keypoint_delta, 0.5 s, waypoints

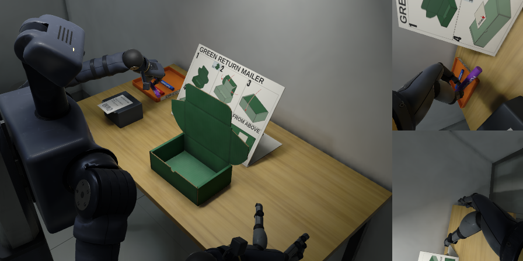R 189 705 576, 43 -3 90, 83 42 -38, 96, tips 15 -12 123, 21 106 124, 4 106 125, -13 107 122, -28 104 102. L -173 855 1409, -27 84 47, -88 -2 -47, 4, tips 14 -32 124, 17 -56 126, 6 -45 63, -10 -43 56, -22 -41 51. Base. Camera 963, 0 61 79, 100 -1 0

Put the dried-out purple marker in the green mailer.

R500500500 L477486351502496507496499498t502484495i502515494m500500501r500500500l500500500 B500500500
